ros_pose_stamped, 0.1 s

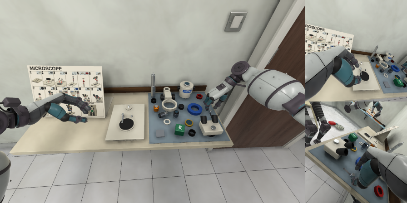R 771 -391 785, 0 0 -100, -17 98 0, 17, tips 22 32 153, 23 84 155, 9 55 93. L 594 253 960, 11 -70 -70, -99 -15 0, 32, tips 21 -32 153, 33 -84 155, 9 -84 154. Base. Head -3 43. Camera 232 -4 1351, 73 -4 -68, -5 -100 0
right_pose: {position: {x: 0.7708, y: -0.3913, z: 0.7845}, orientation: {x: 0.087, y: -0.996, z: -0.001, w: 0.002}}
right_gripper: {position: 0.0174}
right_thumb: {thumb_x: 0.0217, thumb_y: 0.0316, thumb_z: 0.1531}
right_index: {index_x: 0.0230, index_y: 0.0842, index_z: 0.1551}
right_middle: {middle_x: 0.0087, middle_y: 0.0546, middle_z: 0.0925}
left_pose: {position: {x: 0.5944, y: 0.2526, z: 0.9602}, orientation: {x: 0.700, y: -0.601, z: 0.292, w: 0.250}}
left_gripper: {position: 0.0315}
left_thumb: {thumb_x: 0.0209, thumb_y: -0.0321, thumb_z: 0.1531}
left_index: {index_x: 0.0332, index_y: -0.0839, index_z: 0.1547}
left_middle: {middle_x: 0.0088, middle_y: -0.0841, middle_z: 0.1543}
base: {forward: 0.0000, left: 0.0000, turn_left: 0.000}
head: {pan: -0.052, tilt: 0.747}

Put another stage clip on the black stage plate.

right_pose: {position: {x: 0.7708, y: -0.3913, z: 0.7695}, orientation: {x: 0.087, y: -0.996, z: 0.000, w: 0.001}}
right_gripper: {position: 0.0176}
right_thumb: {thumb_x: 0.0217, thumb_y: 0.0310, thumb_z: 0.1531}
right_index: {index_x: 0.0230, index_y: 0.0841, index_z: 0.1550}
right_middle: {middle_x: 0.0087, middle_y: 0.0548, middle_z: 0.0922}
left_pose: {position: {x: 0.5947, y: 0.2529, z: 0.9600}, orientation: {x: 0.700, y: -0.601, z: 0.292, w: 0.250}}
left_gripper: {position: 0.0321}
left_thumb: {thumb_x: 0.0210, thumb_y: -0.0321, thumb_z: 0.1527}
left_index: {index_x: 0.0332, index_y: -0.0842, index_z: 0.1548}
left_middle: {middle_x: 0.0088, middle_y: -0.0844, middle_z: 0.1537}
base: {forward: 0.0000, left: 0.0001, turn_left: 0.000}
